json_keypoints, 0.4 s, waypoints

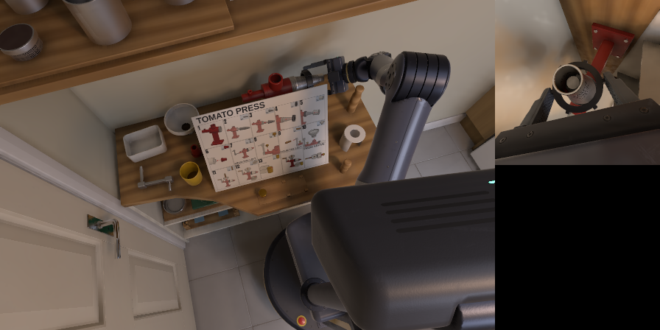R 587 -43 164, 39 79 -47, -77 0 -64, 83. Base. Camera -21 281 974, 41 -4 -91, -25 -97 -7
{"arm": {"points": [540.1, -138.3, 220.4, 626.8, -43.5, 197.2, 548.1, -43.5, 131.0]}, "base": [0.0, 0.0, 0.000]}

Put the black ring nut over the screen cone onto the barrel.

{"arm": {"points": [540.4, -100.6, 220.5, 623.4, -5.7, 194.3, 552.1, -5.7, 134.4]}, "base": [0.0, 0.2, 0.000]}
